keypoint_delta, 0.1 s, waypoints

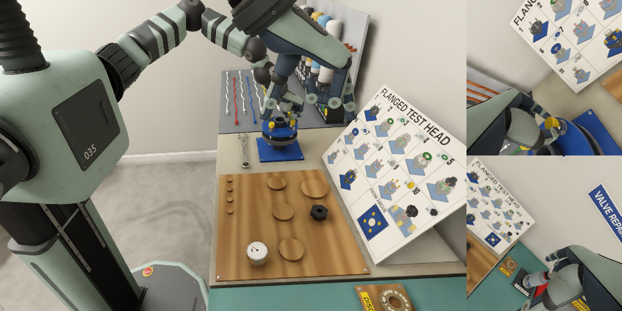R 80 146 277, -1 100 0, 99 1 -12, 61, tips 13 -11 103, 13 89 104, 5 37 62, -9 34 56. L 177 438 782, 0 100 0, -96 0 -27, 7, tips 13 -25 104, 13 -52 105, 5 -38 53, -8 -35 47. Base. Camera 573, -4 59 81, 100 6 0

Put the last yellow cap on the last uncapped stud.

R500500499505500500496500501t500500500i500499501m500500501r500500500 L500502501506501501492501497t501487496i502513496m500500500r500501501 B500500500
